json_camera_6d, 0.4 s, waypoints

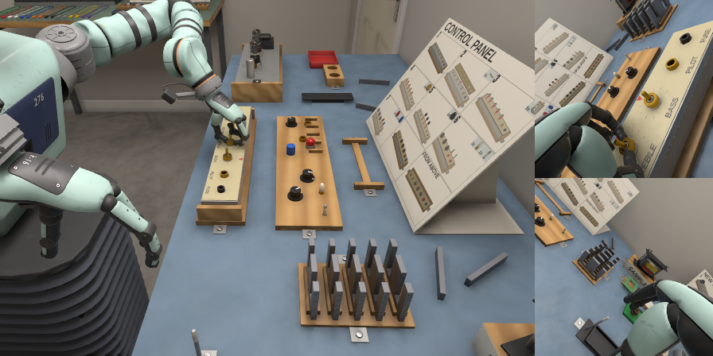R -159 68 353, 1 81 59, 100 0 -2, 81, tips 13 -10 103, 18 89 104, 3 90 105. L -78 -75 818, 2 81 59, -93 -21 31, 5, tips 16 -26 90, 17 -52 92, 6 -36 57. Base. Camera 457, -1 -81 -59
{"right": {"position": [-0.159, 0.068, 0.353], "rotation": [0.015, -0.590, 0.807, 1.000, 0.003, -0.016], "gripper": 0.081, "thumb": [0.013, -0.010, 0.103], "index": [0.018, 0.089, 0.104], "middle": [0.003, 0.090, 0.105]}, "left": {"position": [-0.078, -0.075, 0.818], "rotation": [-0.378, 0.553, -0.743, -0.926, -0.212, 0.314], "gripper": 0.005, "thumb": [0.016, -0.026, 0.090], "index": [0.017, -0.052, 0.092], "middle": [0.006, -0.036, 0.057]}, "base": [0.000, 0.000, 0.000]}

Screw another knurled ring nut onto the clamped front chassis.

{"right": {"position": [-0.159, 0.069, 0.353], "rotation": [0.015, -0.590, 0.808, 1.000, 0.003, -0.016], "gripper": 0.081, "thumb": [0.013, -0.010, 0.103], "index": [0.018, 0.089, 0.104], "middle": [0.003, 0.090, 0.105]}, "left": {"position": [-0.079, -0.074, 0.817], "rotation": [-0.635, 0.464, -0.618, -0.772, -0.368, 0.518], "gripper": 0.000, "thumb": [0.016, -0.039, 0.083], "index": [0.018, -0.037, 0.082], "middle": [0.006, -0.036, 0.054]}, "base": [0.000, 0.000, 0.000]}
